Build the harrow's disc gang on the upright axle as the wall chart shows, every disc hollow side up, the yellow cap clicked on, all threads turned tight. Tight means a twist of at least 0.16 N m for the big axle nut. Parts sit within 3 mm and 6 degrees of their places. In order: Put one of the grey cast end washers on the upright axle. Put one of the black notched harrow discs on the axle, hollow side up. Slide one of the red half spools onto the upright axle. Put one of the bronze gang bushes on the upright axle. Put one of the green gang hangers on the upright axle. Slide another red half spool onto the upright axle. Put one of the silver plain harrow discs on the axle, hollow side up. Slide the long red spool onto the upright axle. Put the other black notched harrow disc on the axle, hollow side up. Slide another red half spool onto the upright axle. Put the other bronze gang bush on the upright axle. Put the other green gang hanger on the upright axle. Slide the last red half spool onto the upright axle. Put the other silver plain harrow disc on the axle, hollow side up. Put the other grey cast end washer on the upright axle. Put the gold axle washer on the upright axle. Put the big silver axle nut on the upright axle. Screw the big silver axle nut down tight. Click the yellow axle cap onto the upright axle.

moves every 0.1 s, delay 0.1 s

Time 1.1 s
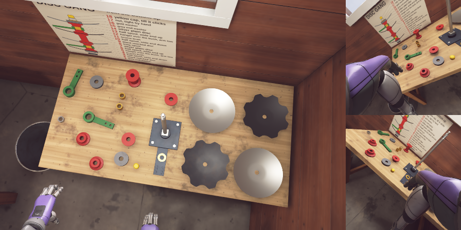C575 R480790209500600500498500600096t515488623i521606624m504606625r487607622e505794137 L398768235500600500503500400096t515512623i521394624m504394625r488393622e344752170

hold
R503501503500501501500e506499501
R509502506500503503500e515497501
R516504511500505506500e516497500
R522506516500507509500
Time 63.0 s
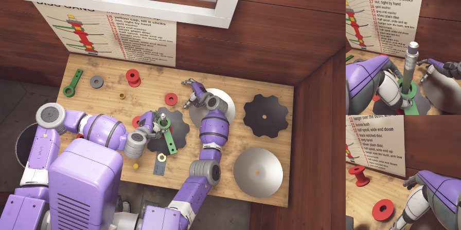C575 R518814358443582498498500600096t515488623i524606624m507606626r490540566e533762264 L493780314557582508533486407031t514485624i514423625m507455563r490457556e402734305

L499541500e498529492
L499531500499500499500e497529491
L499524499
L499514500
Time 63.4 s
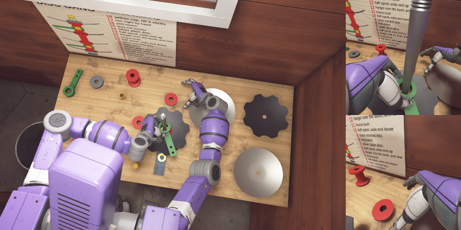C575 R518815358443582498498500600096t515488623i524606624m507606626r490540566e533762264 L493796314557582507533486407031t514485624i514423625m507455563r490457556e402744302

L499509500
L500506500
L500505499
L500503499
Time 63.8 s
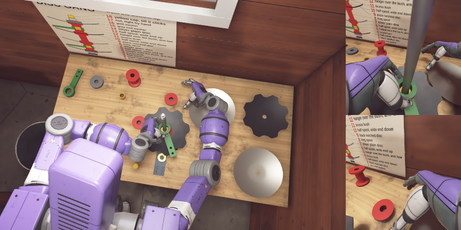C575 R518814358443582498498500600096t515488623i524606624m507606626r490540566e533762264 L493801314557582507533486407031t514485624i514423625m507455563r490457556e402747301

hold
hold
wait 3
L499498499
hold
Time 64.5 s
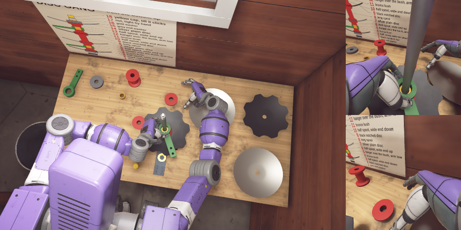C575 R518814358443582498498500600096t515488623i524606624m507606626r490540566e533762264 L493802314557582507533486407031t514485624i514423625m507455563r490457556e402748301

hold
hold
Ri499500500m500499500
Ri497500500m499482499
Ri494500500m498456487
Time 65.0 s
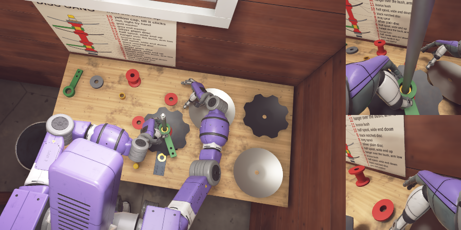C575 R518814358443582498498500600096t515488623i524606624m507606626r490540566e533762264 L493802314557582507533486407031t514484624i514423625m507455563r490457556e402748301

Ri493499500m499443463 Lt508461488i506538488
Ri494499500m501458455
Rm501480466
Lt513461487i489538485
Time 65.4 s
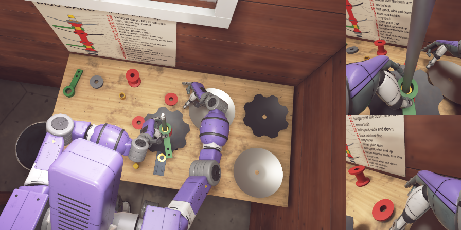C575 R518814358443582498498500600074t515488623i517606624m505549593r490540566e533762264 L493802314557582507533486407029t510484624i531425626m507455563r490457556e402748301

Rm500498493 Lt520461487i485537484
Rm500500495 Lt522461487
R496502500t500505501i500495501 L500500500t521460487i498538486
R488506499t500511501i500489501 L499504499t513460486i502537487
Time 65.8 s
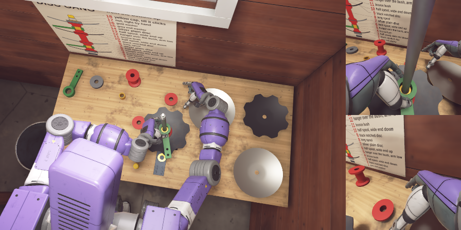C575 R518814358443582498498500600072t515488623i515605624m506544575r490540566e533762264 L493802314557582508533486407031t519485625i517423625m507455563r490457556e402748301

R480511499t500511501i500489501 L500507497t506460487i505536489
R474515499500501500500t500508500 L500508497t499462488
R474518499t500505500i500495500 L501508497e499511495
R478520499t500504501i500494501 L500509497t498462488i505537488e498514493
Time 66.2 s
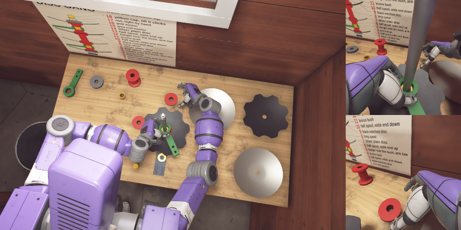C575 R510819358443582499498500600055t515499624i515594625m506544574r490540566e530766263 L493804314557582508533486407030t526484624i515423625m507455563r490457556e401749300

R485520499t500514501i500484501m500499498r500500498 L500509497499500500500t500480496i502520496e499511494
R491516500t500505500i500496500m500499500r501500500 L501506498t503500500i501501500
R494511499t500508499i500498499r500500501 Lt503501500i501500500
R498506500t499502499i500496499r500500501 L500502498t503501500i501499500
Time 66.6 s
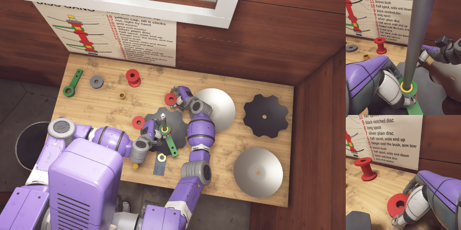C575 R503828358443582499498500600041t516507625i515584626m506543574r490540565e524768264 L493808314557582508533487407033t523486625i514421625m507455563r490457556e401754298

Rt500518499i501479498m500500498r500500498 Lt501501500i500499500
Rt501532495i503466493m501500497r500500497 Lt500502500i500499500
Rt502536493i504466492r500500497 Lt496508499i500493500m500501504r500501504
Rt502538492i504464491m500500497r500500497 Lt493510500i501488500m500502507r500501505
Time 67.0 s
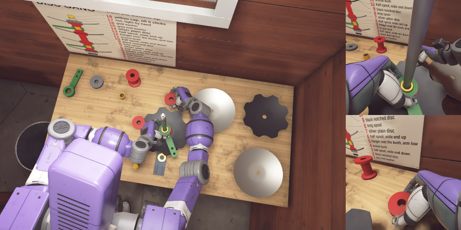C575 R502828358443582499498500600038t516509625i515581625m506543572r490540564e524768264 L493808313557582508533486407035t525487625i514418625m507455563r490457556e401754298

Rt501534493i503467492m500500497r500500497 Lt492508500m500501508r500501506
Rt501530495i502470494m500500497r500500497 Lt494503500i501497500m500500507r500501505
R500500500t501526496i502474495m500500497r500500497 Lt496500500i500503500m500500505r500501505
Rt501521497i502478497m500500497 Li500504500r500501504
